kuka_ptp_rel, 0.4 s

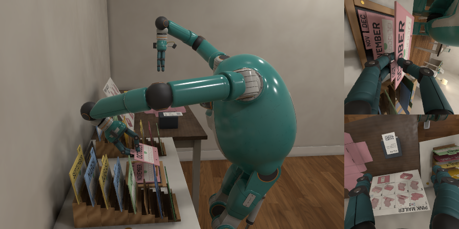R joints 107 95 -58 109 116 -110 -45, 386 -343 367, 1 0 -100, 0 100 0, 126, tips 0 -75 146, 12 74 147, -12 74 147. L joints 94 49 -89 58 -54 111 -143, 447 236 116, -72 -10 -68, -68 -9 73, 0, tips 0 -2 142, 12 -14 150, -12 -14 149. Torso joints 451. Base. Camera 285 1313 576, 2 -96 -28, -100 -3 1

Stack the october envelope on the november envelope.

L: PTP_REL {A1 -0.99, A2 -0.77, A3 -0.10, A4 -0.77, A5 -0.63, A6 -0.78, A7 -0.63}
